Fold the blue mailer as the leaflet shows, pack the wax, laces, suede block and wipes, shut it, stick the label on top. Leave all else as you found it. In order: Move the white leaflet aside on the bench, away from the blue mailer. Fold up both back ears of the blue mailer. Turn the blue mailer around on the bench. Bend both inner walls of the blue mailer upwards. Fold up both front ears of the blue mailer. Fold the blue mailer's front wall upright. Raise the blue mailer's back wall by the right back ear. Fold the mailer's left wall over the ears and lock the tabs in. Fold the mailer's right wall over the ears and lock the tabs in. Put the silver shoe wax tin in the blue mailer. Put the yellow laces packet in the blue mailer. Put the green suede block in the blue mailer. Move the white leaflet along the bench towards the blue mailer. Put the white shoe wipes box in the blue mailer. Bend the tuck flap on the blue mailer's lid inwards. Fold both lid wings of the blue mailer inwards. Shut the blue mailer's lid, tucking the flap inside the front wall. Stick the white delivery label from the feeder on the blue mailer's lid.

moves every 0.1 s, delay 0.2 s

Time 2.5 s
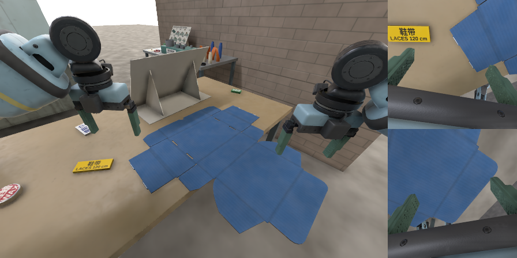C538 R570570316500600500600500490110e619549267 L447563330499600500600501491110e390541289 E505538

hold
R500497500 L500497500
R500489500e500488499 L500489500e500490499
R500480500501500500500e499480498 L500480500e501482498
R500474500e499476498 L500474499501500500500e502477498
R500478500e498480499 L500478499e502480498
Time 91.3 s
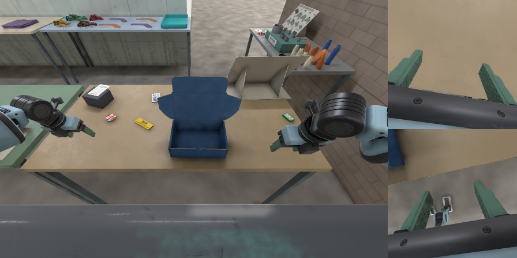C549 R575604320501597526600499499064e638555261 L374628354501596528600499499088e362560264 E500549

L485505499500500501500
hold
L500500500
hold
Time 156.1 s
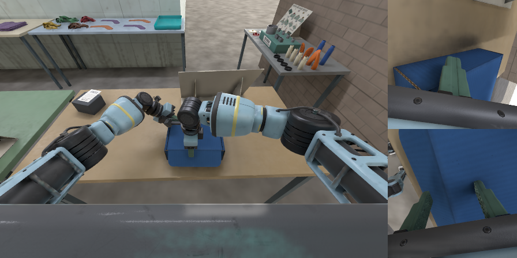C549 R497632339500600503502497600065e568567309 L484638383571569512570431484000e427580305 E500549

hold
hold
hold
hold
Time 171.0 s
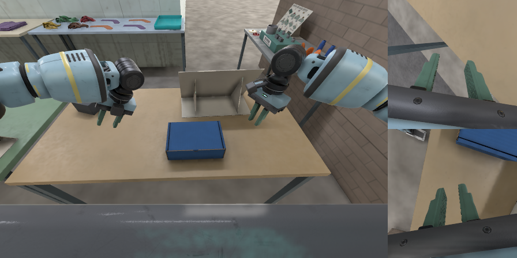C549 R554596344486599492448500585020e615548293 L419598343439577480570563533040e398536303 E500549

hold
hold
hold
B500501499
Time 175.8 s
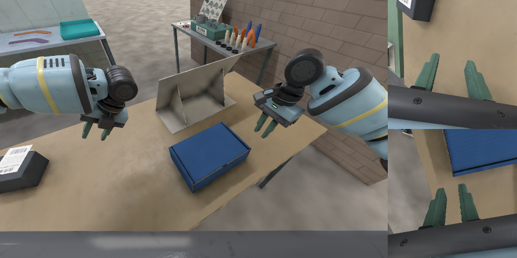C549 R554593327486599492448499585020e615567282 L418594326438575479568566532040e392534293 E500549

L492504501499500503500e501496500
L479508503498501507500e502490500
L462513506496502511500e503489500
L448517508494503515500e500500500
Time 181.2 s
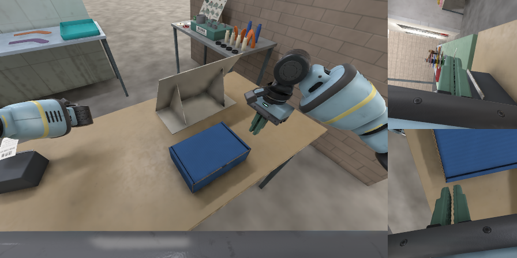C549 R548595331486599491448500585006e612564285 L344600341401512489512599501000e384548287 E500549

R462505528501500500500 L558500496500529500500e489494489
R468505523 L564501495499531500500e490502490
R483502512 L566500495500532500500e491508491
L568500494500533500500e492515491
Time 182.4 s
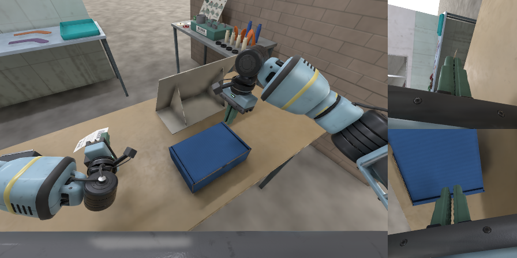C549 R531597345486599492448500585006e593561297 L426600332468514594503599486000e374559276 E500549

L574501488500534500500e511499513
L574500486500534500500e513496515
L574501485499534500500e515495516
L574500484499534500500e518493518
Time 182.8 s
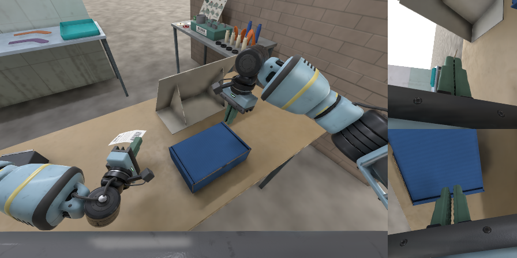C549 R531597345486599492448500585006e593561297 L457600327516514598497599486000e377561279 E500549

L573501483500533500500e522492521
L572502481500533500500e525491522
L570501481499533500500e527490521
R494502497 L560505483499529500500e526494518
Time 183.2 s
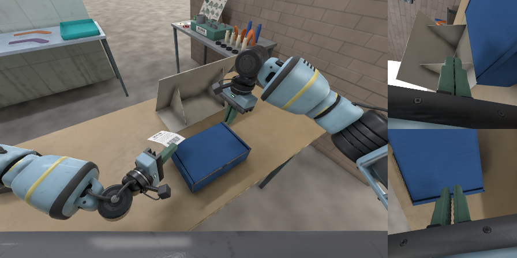C549 R531597345486599492448500585006e593561297 L488600320559515580491599489000e386559287 E500549

R481506489 L542513488499521500500e521504512
R467509480 L524520493500512500500e513512506
R456511473 L509521497500506500500
R456513473 L502518499
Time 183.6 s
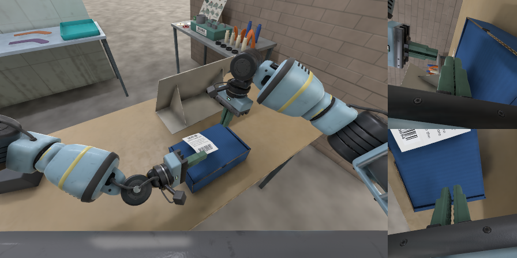C549 R525599342486599492448500585006e591562297 L510604314583515554488599491000e396558294 E500549

R464517477 L500516501
R476520485 L500513500
R489524493500500500500 L500507500
R497523498 L500502500
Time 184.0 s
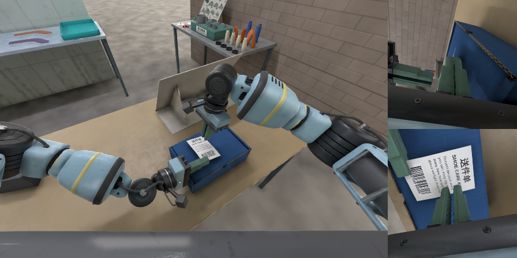C549 R509605331487599492448500585006e583567299 L511611313585515551487599492000e398564294 E500549

R500517500
R500511500
R500509500
R500509500
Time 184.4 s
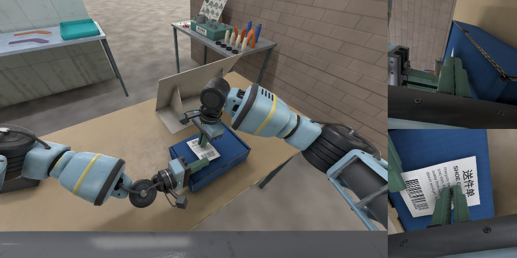C549 R507613330487599492448500585006e581572298 L511612313585515551487599492000e398565293 E500549

R500509500
hold
hold
L500495501501500500512
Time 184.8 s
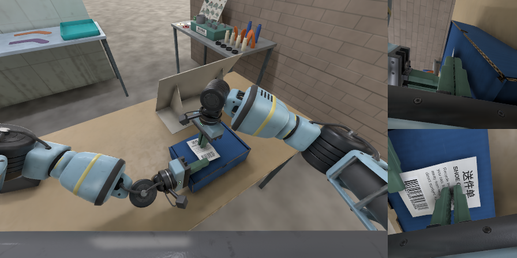C549 R507614331487599492448500585006e581572298 L511613314585516551487599491000e398565294 E500549

R500507500 L500493501
L499493500
L496499498
L490500495e492497497
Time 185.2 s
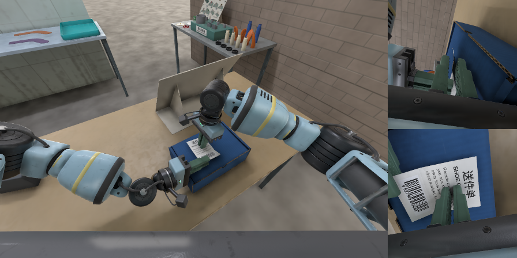C549 R507614330487599492448500585006e581573297 L511611313585516551487599492012e398564294 E500549

L484501491499500501500
L481503489497500504500e482496490
L483505490496500507500e482496489
L490508494497500505500
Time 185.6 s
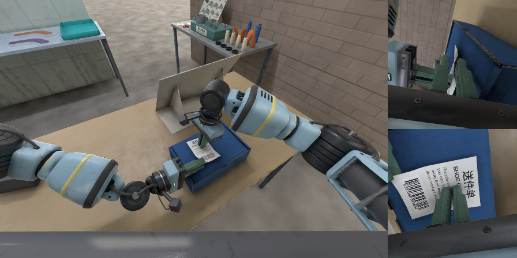C549 R507614330487599492448500585006e581573297 L506611311584517551486599491012e395563292 E500549

L497510498
L500508500
L500505501
hold
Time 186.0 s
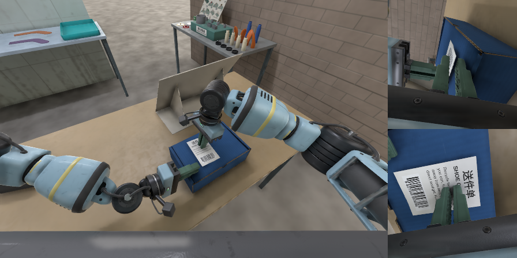C549 R507614331487599493448499585006e581573298 L503613308583523550480597488010e390563289 E500549

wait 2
R501505500499500500517
R502505498
R502506497500500500528 L500505501
R502506497
R502506497499500500522
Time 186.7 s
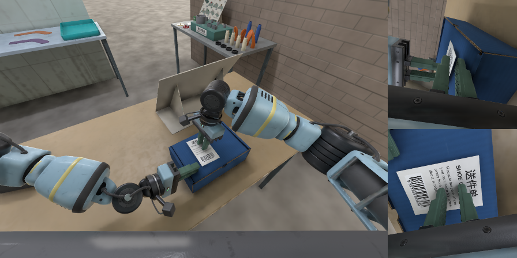C549 R508614330487599492448500585022e582573298 L502613309583523551480597488010e390563289 E500549

R503505496
R503506497499500500521
R504506496
R503506496499500499521
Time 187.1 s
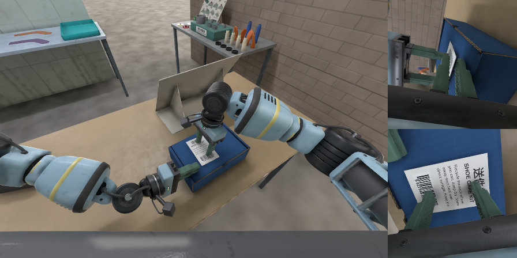C549 R508614328486599493448499585057e583573297 L502613309583523551480597489010e390563289 E500549

R502505497499500499500
hold
R500505501
hold
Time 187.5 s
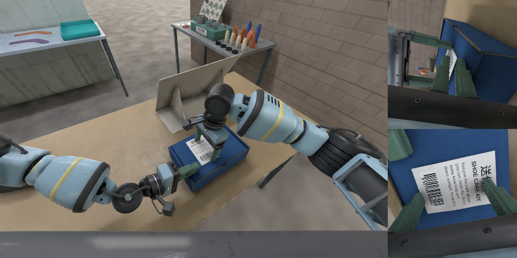C549 R510615326486599493448498585091e585574296 L502613309583523551480597489010e390563289 E500549

hold
hold
hold
R499500501498500499475
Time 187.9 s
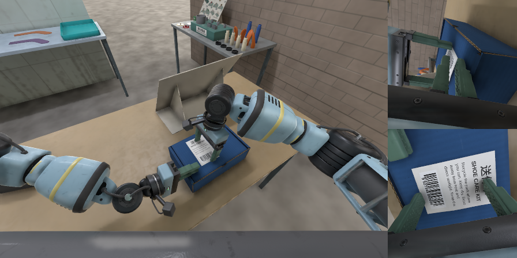C549 R510615326486599494448498585090e585574296 L503613309583523551480597489010e390563289 E500549

R497496502498500499460
R493495503499500500460 L500506500
R491496504500500500460
R490499504500500500460
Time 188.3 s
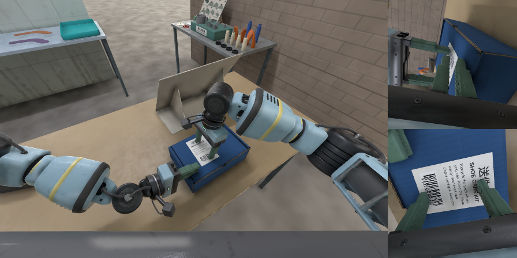C549 R509614326487599492448500586067e584573296 L503613308583523550480597488010e390563289 E500549

R490501504500500500463
R492503503
R495505502
R498506501 L500506500
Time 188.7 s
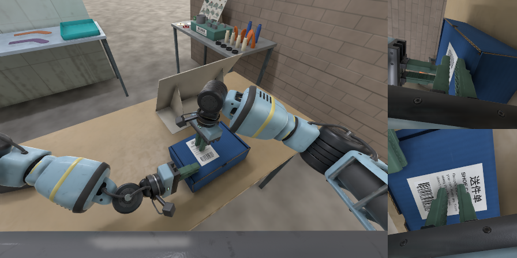C549 R504613328487599492448500585009e580573297 L503613308583523551480597489010e390563289 E500549

R500506499
R502505496
R505505492
R508505486e512502497
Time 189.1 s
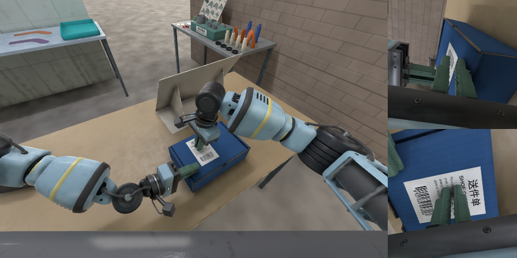C549 R504614328486599493448499586007e579573298 L503613309583523550480597489010e390563289 E500549

R511506481
R513506479
R514506478
R512506480
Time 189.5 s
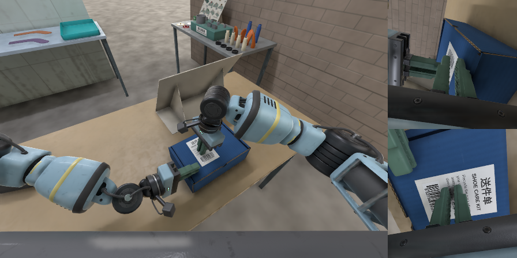C549 R507614323486599494448498586007e584574296 L503613308583523550481597489010e390563289 E500549

R511506482
R507506488
hold
hold
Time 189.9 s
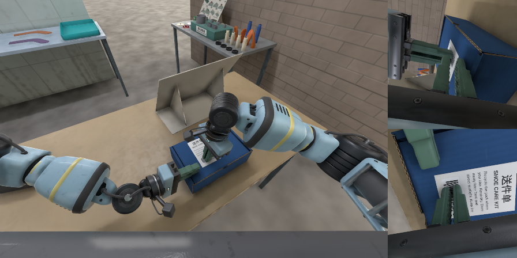C549 R511615316486599494448497586005e590575294 L503613308584523550481597488010e390563289 E500549

hold
R502493498498500499534 L498495501
R505479500498500499540 L496483502499500501540
R515464508499500500540 L486473504500502500540e483473493
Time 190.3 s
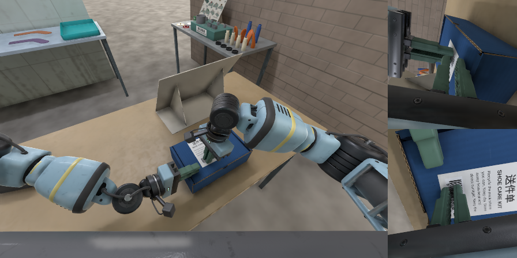C549 R512615315487599493448499585007e590575293 L503613308584523550480597488010e390563289 E500549

R529460512499500500540 L474470507500504500540
R541463517500500500540e531466497 L461469510500506500540
R545470519500500500538e533468493 L456470511500507500540
R533480515 L467479509500505500540
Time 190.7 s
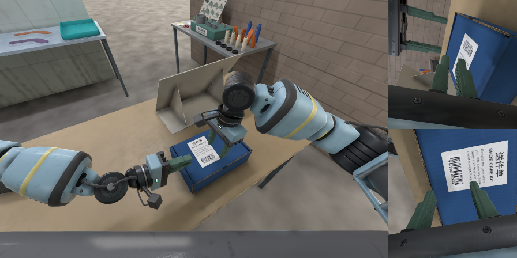C549 R520600319487599492448500585059e594569294 L495602310585524547479597488014e382554285 E500549

R517490508 L483490505500503500540
R510496505 L491495503500502500535
R509496504 L492495503
R509496503 L492495502500501500500
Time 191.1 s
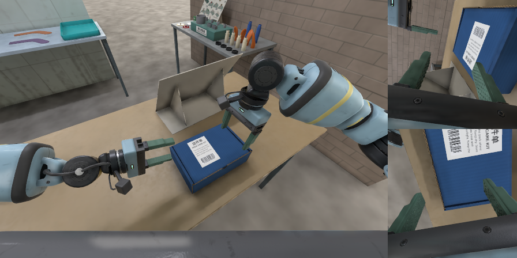C549 R532593324487599492448500585090e604560292 L483595314588524541479597490072e368549270 E500549

R509495503 L492495501
R509495504 L492494502500501500500e493505488
R509495504e506493498 L493494501500502499500e494511487
R509496504e507490498 L492495502e494516484
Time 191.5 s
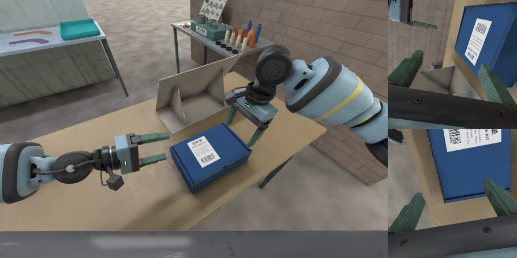C549 R536590325487599492448500585090e606559291 L479592315588524540478597490086e365550265 E500549

R509495505e506490498 L492495503500501500500e495522482
R509495504e506491497 L492495503e496525481
R520488509e510489495 L487493503500502500500
R536480515e515487491 L481488505500503500500
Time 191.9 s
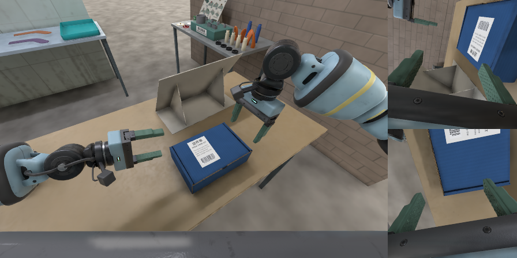C549 R540588327487599492448500585090e609555290 L476589315589524538478597490086e362556258 E500549

R539479516e515485491 L485490504
R530482513e512481492 L494493502501501500500
R517491508e506487496
R506496503e503494498
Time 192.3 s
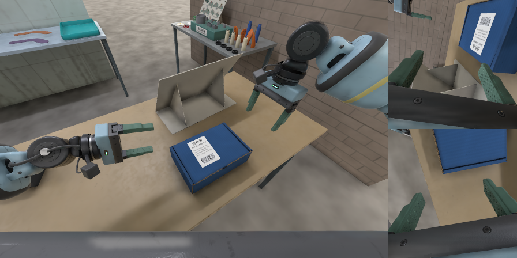C549 R553580333487599492448500585090e614549287 L470586317590524535478597490086e360562250 E500549

hold
hold
hold
hold
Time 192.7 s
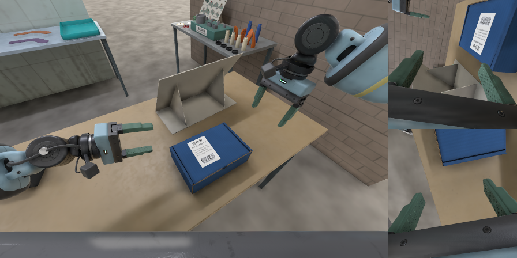C549 R556579334487599492448500585090e616546285 L470585317590524535478597491086e360562250 E500549

hold
hold
hold
hold
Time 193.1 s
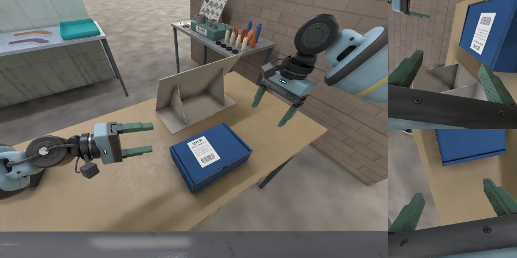C549 R556579334487599492448500585090e616546285 L470585317590524535478597491086e360562250 E500549

hold
hold
hold
hold
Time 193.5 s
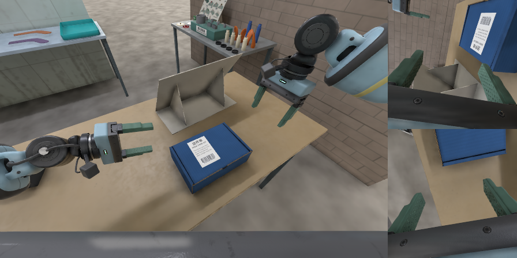C549 R556579334487599492448500585090e616546285 L470585317590524535478597491086e360562250 E500549

done
